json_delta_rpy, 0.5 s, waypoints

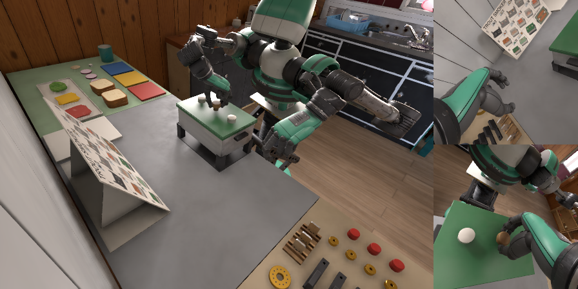R 456 72 200, 0 -1 -100, -97 24 0, 27, tips 14 24 124, 24 67 126, 6 66 125, -10 43 56, -22 42 51. L 484 405 231, 0 0 -100, -97 26 0, 45, tips 15 -17 124, 24 -77 125, 6 -76 126, -10 -40 66, -21 -39 60. Base. Camera 904 668 638, -47 -60 -65, -82 57 7

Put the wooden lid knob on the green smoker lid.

{"right": {"position": {"x": 2.3, "y": -1.3, "z": -2.6}, "rotation": {"roll": 0.3, "pitch": -0.8, "yaw": -55.2}, "grip": 0.13, "thumb": {"thumb_x": 1.6, "thumb_y": 22.1, "thumb_z": -6.4}, "index": {"index_x": -2.4, "index_y": -13.0, "index_z": -4.1}, "middle": {"middle_x": -0.6, "middle_y": -10.5, "middle_z": -4.1}, "ring": {"ring_x": -0.1, "ring_y": 0.1, "ring_z": -0.3}, "little": {"little_x": 0.4, "little_y": 0.0, "little_z": 0.0}}, "left": {"position": {"x": 0.6, "y": -0.4, "z": 0.1}, "thumb": {"thumb_x": -0.1, "thumb_y": -0.3, "thumb_z": 0.0}, "index": {"index_x": -0.3, "index_y": -0.5, "index_z": -0.1}, "middle": {"middle_x": 0.0, "middle_y": 0.1, "middle_z": 0.0}, "ring": {"ring_x": 0.0, "ring_y": 0.0, "ring_z": 0.1}, "little": {"little_x": 0.2, "little_y": -0.2, "little_z": -0.1}}}
